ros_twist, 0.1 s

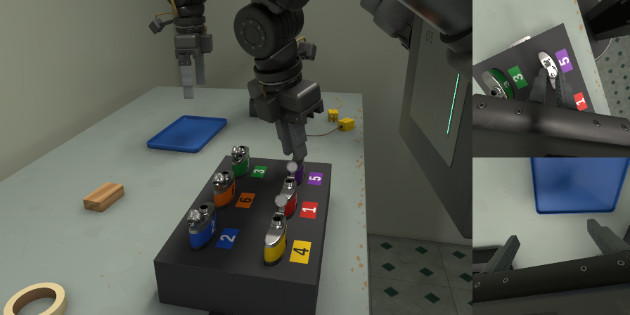R 563 -290 153, 0 0 -100, 0 -100 0, 110. L 334 -5 125, -18 -19 -96, -72 69 0, 16. Camera 337 615 396, 14 -90 -42, -99 -13 -4

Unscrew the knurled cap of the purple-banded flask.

right_twist: {linear: {x: 0.000, y: 0.000, z: 0.000}, angular: {x: 0.00, y: 0.00, z: 0.00}}
right_gripper: {position: 0.110}
left_twist: {linear: {x: -0.011, y: 0.003, z: 0.005}, angular: {x: 0.00, y: 0.02, z: 1.62}}
left_gripper: {position: 0.012}
